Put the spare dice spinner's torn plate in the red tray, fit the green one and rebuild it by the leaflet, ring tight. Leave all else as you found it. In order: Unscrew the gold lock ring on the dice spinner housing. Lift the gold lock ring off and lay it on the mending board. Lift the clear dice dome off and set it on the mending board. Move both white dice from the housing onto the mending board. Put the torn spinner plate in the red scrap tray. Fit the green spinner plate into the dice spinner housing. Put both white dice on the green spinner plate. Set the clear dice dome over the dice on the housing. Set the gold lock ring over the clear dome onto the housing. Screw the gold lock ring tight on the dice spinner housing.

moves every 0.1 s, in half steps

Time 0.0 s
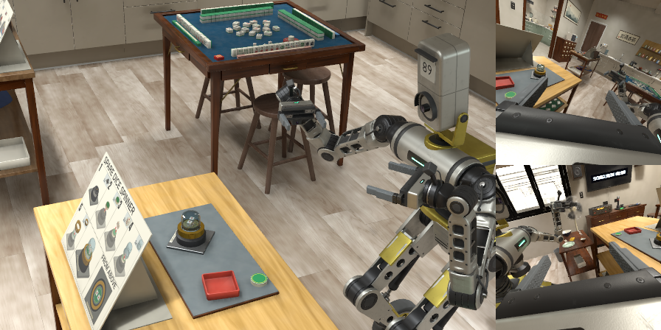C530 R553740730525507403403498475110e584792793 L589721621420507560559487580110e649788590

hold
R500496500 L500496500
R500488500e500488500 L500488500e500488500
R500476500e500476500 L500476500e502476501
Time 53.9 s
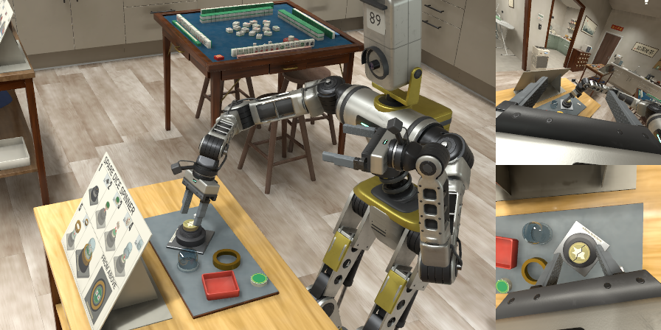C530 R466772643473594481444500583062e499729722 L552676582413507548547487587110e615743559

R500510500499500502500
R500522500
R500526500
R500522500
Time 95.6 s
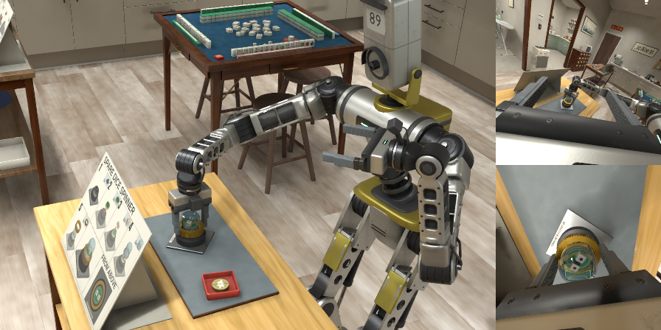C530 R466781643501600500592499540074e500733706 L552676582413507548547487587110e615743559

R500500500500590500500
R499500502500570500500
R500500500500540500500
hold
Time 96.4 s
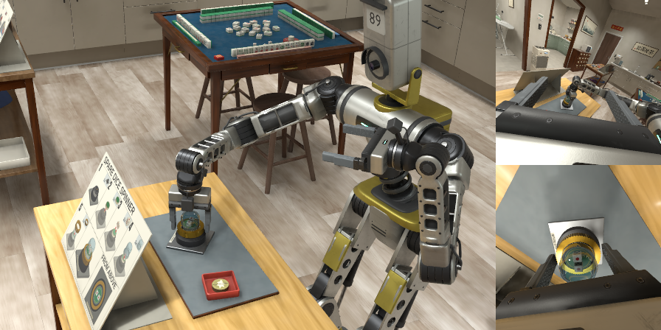C530 R466781643500600500599500488085e501735705 L552676582413507548547487587110e615743559

R500500500500472500500
R500500500500444500500
R500500500499418502500
R500500500499400502500
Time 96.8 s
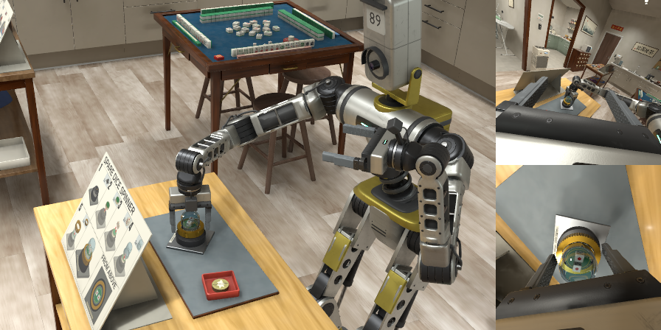C530 R466781643500600500596500526085e500733706 L552677582413507548547487587110e615743559

R500500500500392500500
R499500502500390500500
R500500500500390500500
R500500500499392502500
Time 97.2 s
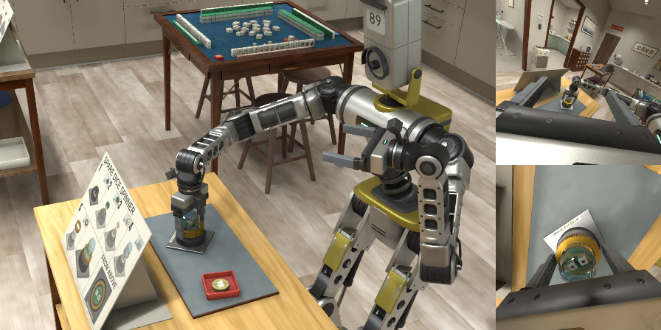C530 R466781643500600500546500589085e499730707 L552676582413507548547487587110e615743559

R500498500499392502500
R500500500500390500500
R500500500500390500500
R500500500500392500500
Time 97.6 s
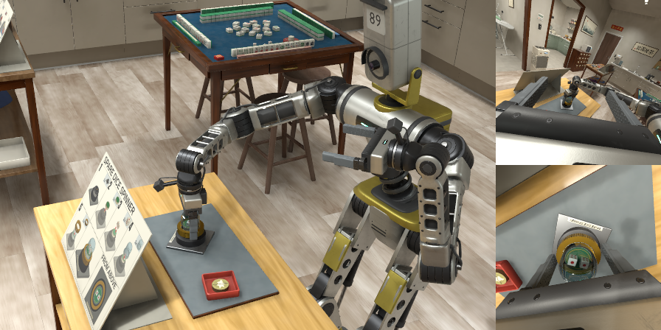C530 R466781643500600500466500594085e498728708 L552677582413507548547487587110e615743559

R500500500500392500500
R500500500499390502500
R500498500499390502500
R500500500500390500500
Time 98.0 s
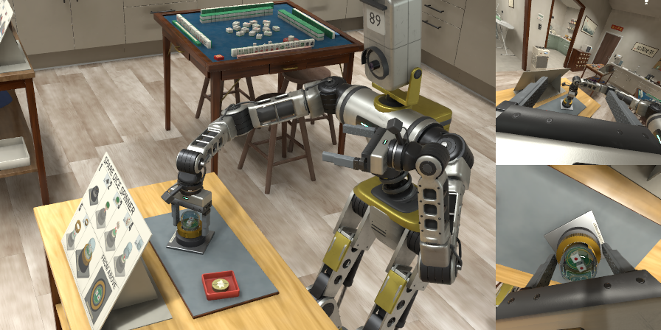C530 R466781643500600500408500539085e497726708 L552676582413507548547487587110e615743559

R500500500500392500500
R500500500500392500500
R500500500500390500500
R500500500500390500500
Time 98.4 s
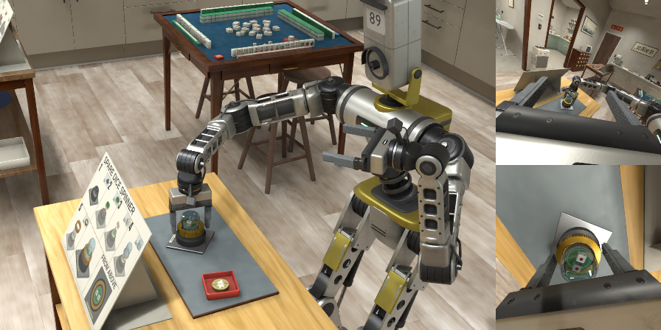C530 R466781643500600500409500458085e497724708 L552676582413507548547487587110e615743559

R500500500500392500500
R498500499500392500500
R500500500500390500500
R500500500500390500500
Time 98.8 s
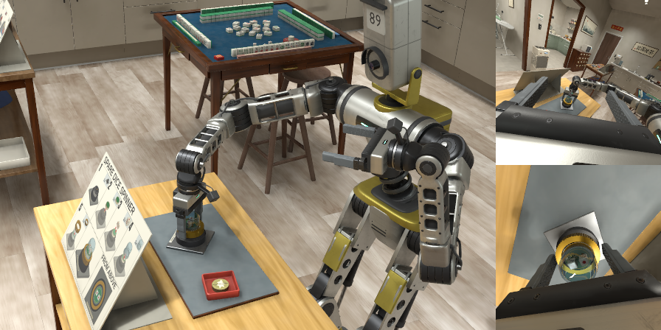C530 R466781643500600500469500405085e496722708 L552676582413507548547487587110e615743559

R500498500499390502500
R500500500499394502500
R500500500500410500500
R500500500500430500500
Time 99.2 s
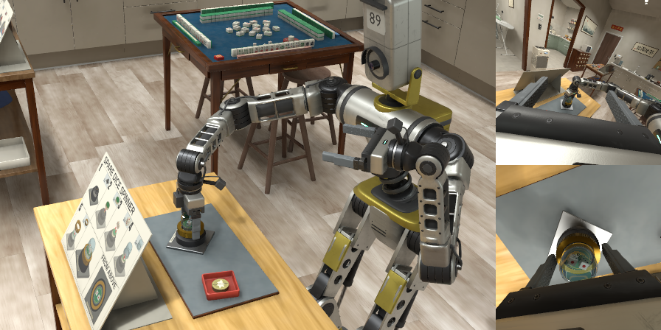C530 R466781643500600500544500410085e496721709 L552676582413507548547487587110e615743559

R501500498500460500500
R500500500
hold
hold
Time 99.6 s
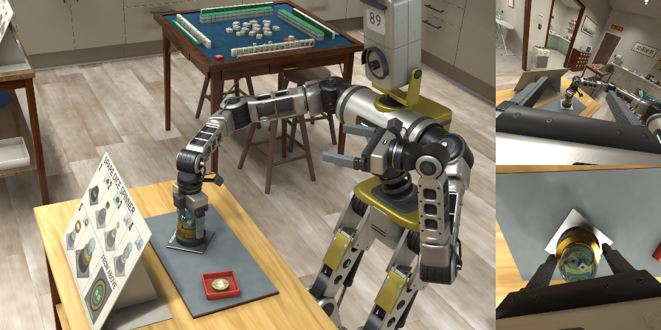C530 R466781643500600500559500419085e496720709 L552676582413507548547487587110e615743559

R500500500500500500482
hold
hold
hold
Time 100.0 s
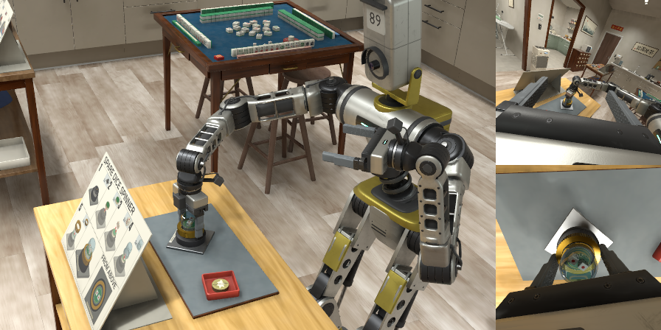C530 R466781643500600500559500419075e496720709 L552676582413507548547487587110e615743559

R500500500500516500500
R500500500500542500492
R500500500500570500500
R500500500501592498500
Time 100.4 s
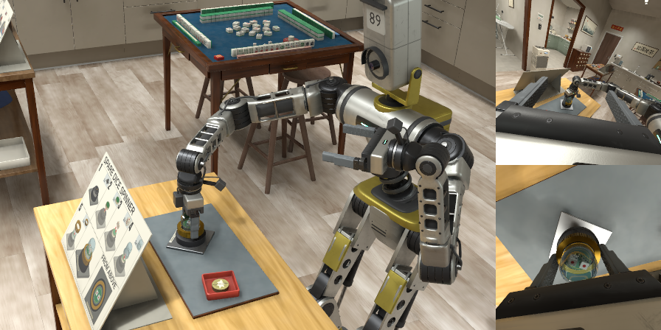C530 R466781643500600500524500403074e496721709 L552676582413507548547487587110e615743559

R500500500501604498500
R500500500500608500500
R501500498500610500500
R501500498500610500500
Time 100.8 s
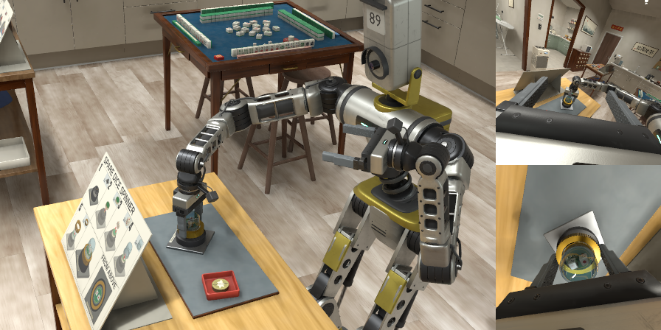C530 R466781643500600500446500416074e496722708 L552676582413507548547487587110e615743559

R501500498500610500500
R501500498501610498500
R501500498501610498500e507518498
R501500498499608498500
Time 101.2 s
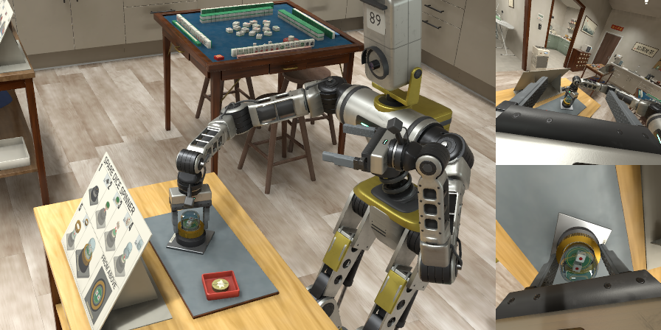C530 R466781643500600500401500483074e497725708 L552676582413507548547487587110e615743559

R501500498499608498500
R501500498499610498500
R501500498499610498500
R501500498499610498500
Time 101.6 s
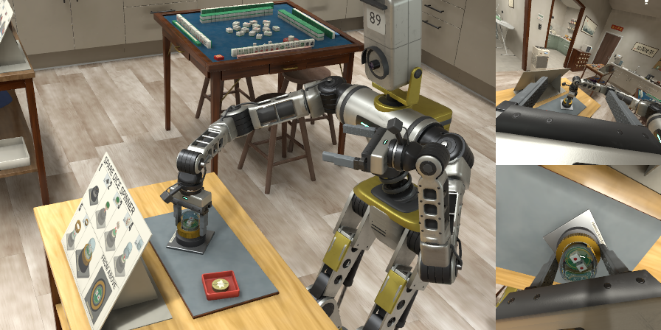C530 R466781643499600500421499561074e498727708 L552676582413507548547487587110e615743559

R499500498499610498500
R499500498499610498500
R498500499498610499500
R498500499498610499500
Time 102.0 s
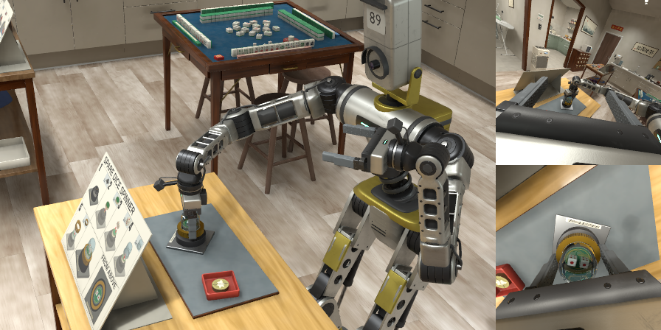C530 R466781643500600501492499600074e499729707 L552676582413507548547487587110e615743559

R498500499498610499500
R498500499498610499500
R498500499500610500500
R498500499499608502500
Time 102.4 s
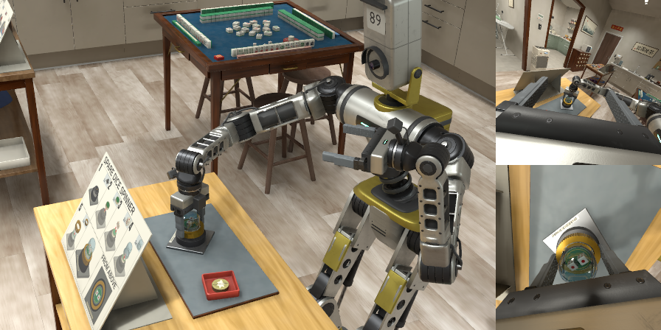C530 R466781643501600500568500573074e499731707 L552676582413507548547487587110e615743559

R498500499500608500500
R498500499500610500500
R500500500500600500500
R500500500500582500500
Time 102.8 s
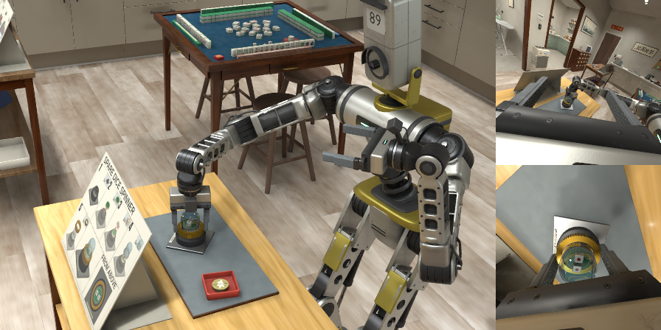C530 R466781643500600500600500506074e501734706 L552676582413507548547487587110e615743559

R500500500500556500500
R500500500500526500500
hold
hold
R500500500500498500511
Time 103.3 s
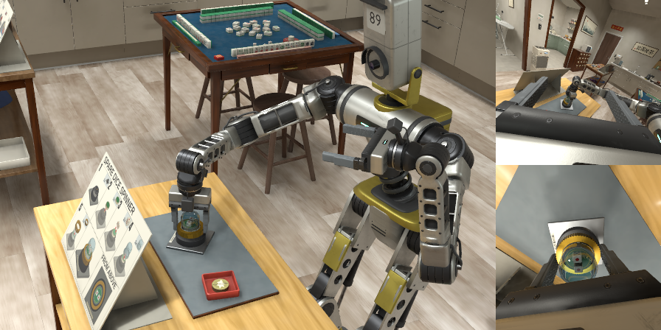C530 R466781643500600500599500487074e501735706 L552676582413507548547487587110e615743559

hold
hold
hold
hold
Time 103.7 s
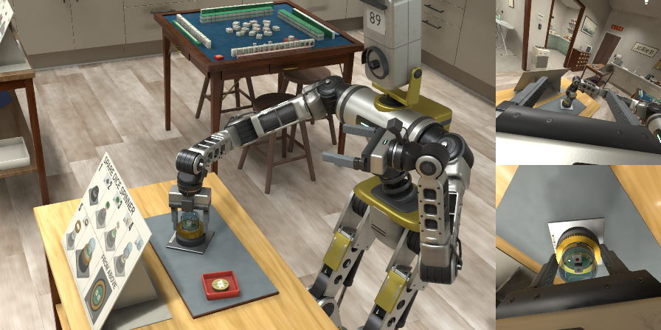C530 R466781643500600500599500488077e501735706 L552676582413507548547487587110e615743559

hold
hold
hold
R500500500500496500500
R500500500500474500500
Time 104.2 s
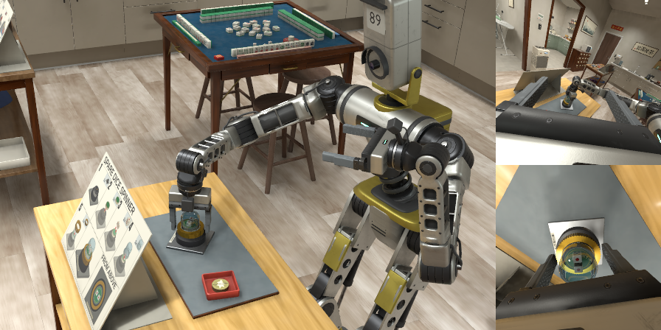C530 R466781643500600500599500489085e501735706 L552676582413507548547487587110e615743559

R500500500500446500500
R500500500500418500500
R500500500500400500500
R499500502499392502500
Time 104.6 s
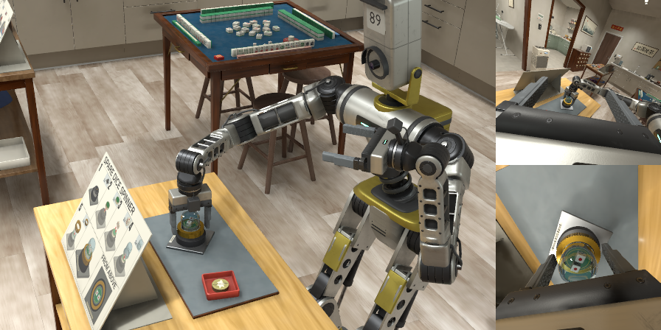C530 R466781643500600500590500545085e500732706 L552676582413507548547487587110e615743559

R498498501499390502500
R500498500500390500500
R501500498500390500500
R500500500499390502500
